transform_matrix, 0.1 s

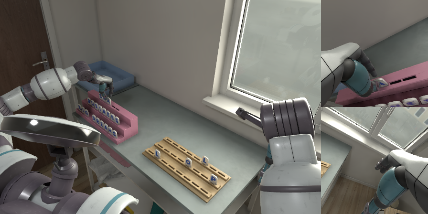R 379 -579 1248, 1 0 -100, 87 -50 1, 119, tips 21 -14 152, 30 130 154, 6 130 155. L 862 344 1002, 11 -2 -99, -98 14 -11, 5, tips 21 -40 152, 24 -75 155, 9 -56 83. Camera -183 -473 1738, 77 34 -53, 41 -91 1
right matrix: 0.498 0.867 0.008 0.379 0.867 -0.498 -0.001 -0.579 0.003 0.007 -1.000 1.248; gripper: 0.119; thumb: 0.021 -0.014 0.152; index: 0.030 0.130 0.154; middle: 0.006 0.130 0.155
left matrix: -0.144 -0.983 0.111 0.862 -0.990 0.143 -0.016 0.344 -0.001 -0.112 -0.994 1.002; gripper: 0.005; thumb: 0.021 -0.040 0.152; index: 0.024 -0.075 0.155; middle: 0.009 -0.056 0.083

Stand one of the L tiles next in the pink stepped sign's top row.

right matrix: 0.498 0.867 0.008 0.379 0.867 -0.498 -0.001 -0.580 0.003 0.007 -1.000 1.247
left matrix: -0.144 -0.983 0.111 0.850 -0.990 0.143 -0.014 0.317 -0.002 -0.112 -0.994 1.028; gripper: 0.006; thumb: 0.021 -0.039 0.153; index: 0.023 -0.078 0.155; middle: 0.009 -0.054 0.091
